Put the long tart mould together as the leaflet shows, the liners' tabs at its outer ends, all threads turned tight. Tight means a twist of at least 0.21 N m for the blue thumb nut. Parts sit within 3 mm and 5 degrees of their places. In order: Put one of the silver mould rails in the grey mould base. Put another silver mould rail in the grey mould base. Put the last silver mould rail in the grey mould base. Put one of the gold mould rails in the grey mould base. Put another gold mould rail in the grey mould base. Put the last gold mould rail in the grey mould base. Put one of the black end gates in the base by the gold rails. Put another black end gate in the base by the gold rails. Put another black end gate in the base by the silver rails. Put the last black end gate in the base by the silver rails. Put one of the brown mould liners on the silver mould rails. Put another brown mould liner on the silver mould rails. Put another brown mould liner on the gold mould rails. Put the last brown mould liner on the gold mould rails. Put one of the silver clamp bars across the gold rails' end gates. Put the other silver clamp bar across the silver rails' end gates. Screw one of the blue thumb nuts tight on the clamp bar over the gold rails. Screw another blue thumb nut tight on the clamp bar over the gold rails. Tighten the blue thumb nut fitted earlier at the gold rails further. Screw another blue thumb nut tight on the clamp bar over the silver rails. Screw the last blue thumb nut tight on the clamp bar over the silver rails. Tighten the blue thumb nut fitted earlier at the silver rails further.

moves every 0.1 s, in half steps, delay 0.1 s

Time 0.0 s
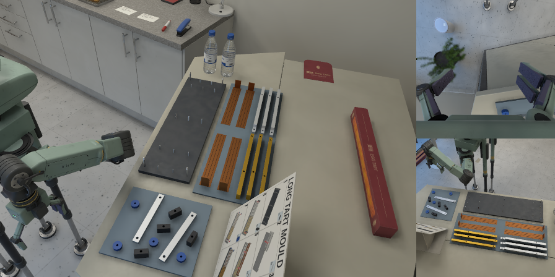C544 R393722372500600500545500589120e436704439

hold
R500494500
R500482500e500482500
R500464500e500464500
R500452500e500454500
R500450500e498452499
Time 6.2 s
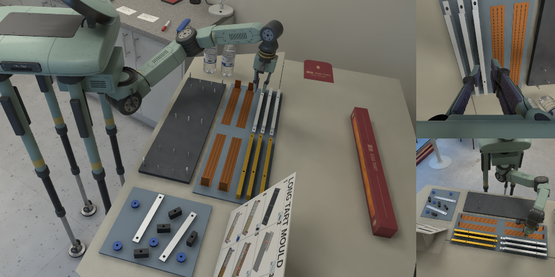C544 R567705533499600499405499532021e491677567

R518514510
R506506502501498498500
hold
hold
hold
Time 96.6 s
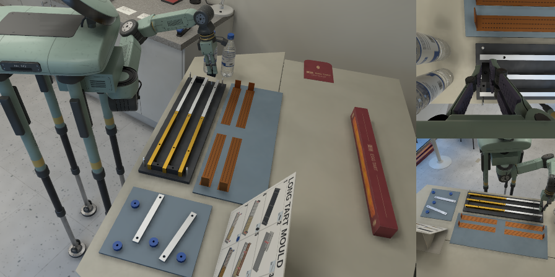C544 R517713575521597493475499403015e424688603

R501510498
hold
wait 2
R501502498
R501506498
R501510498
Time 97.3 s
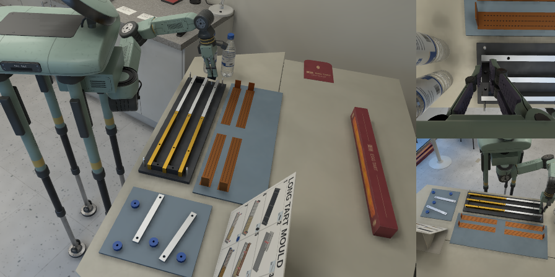C544 R518717575522597494475500403015e424690603

R503510499
R504506501
R503502499499500497500
R497502501497500491500
R494502501496500485500
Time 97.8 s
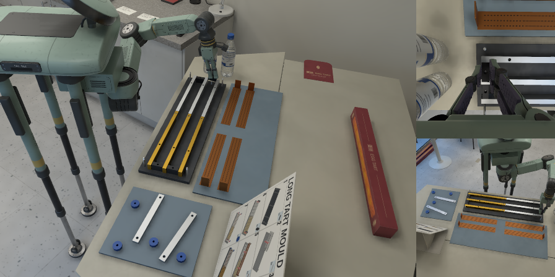C544 R518718575522597494475500403015e424691604

R494504501497500483500
R497504501496500488500
R497506501
R499506502
R499506502
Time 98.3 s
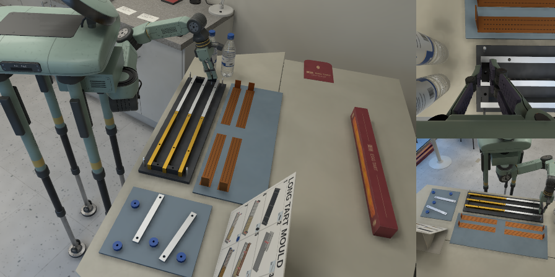C544 R517719575533594491475499403015e417698605

R498508499
R498510499
R500510500
R500510500500500500500
R500508500
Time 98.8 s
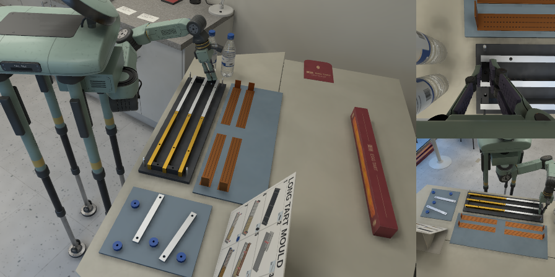C544 R517722575533594491475500403015e417699605

R500508500
R500508500
R500510500
R500508500
hold
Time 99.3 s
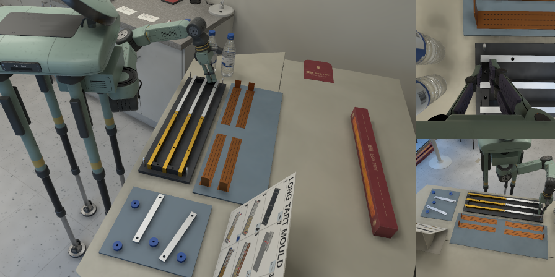C544 R517724575533594491475500403015e416700605

hold
R500500500500500500511
hold
hold
hold
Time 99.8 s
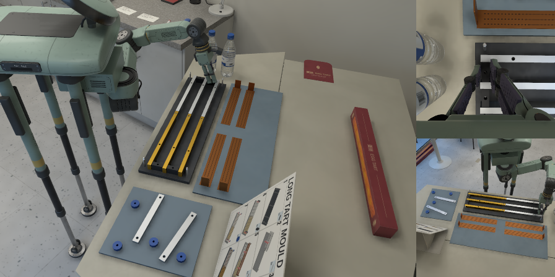C544 R517725575533594491475500403022e416700605

hold
hold
R500478500
R503456499502500501500
R523444498503500507500
R548450496504500515491
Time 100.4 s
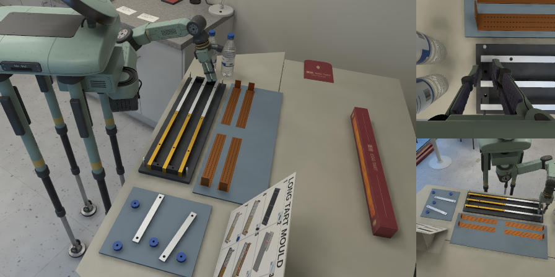C544 R517720575533594492475500403026e417698605

R578468492505500525500
R593490491509500530500
R599500489509500530500
R593504491510500528500
R569514494508500520500
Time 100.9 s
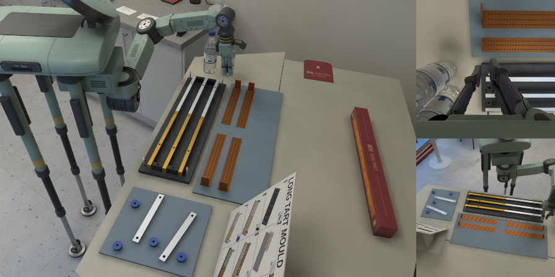C544 R537713573511599496475499403017e448682598

R541520496505500511500
R517516500504500505500
hold
hold
hold
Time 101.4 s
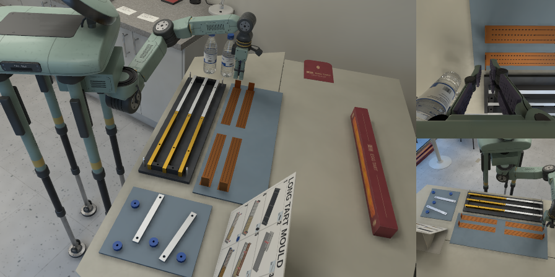C544 R547716572499600500475500403017e463680591

R502512501
R502526501
R500534500
R500532500
R500526500
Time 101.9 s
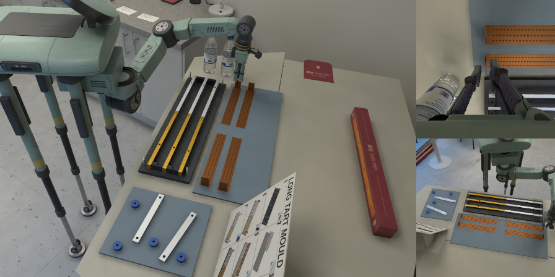C544 R548720572500600501475500403017e463682592

R499520502
hold
hold
hold
R501500498498498499483
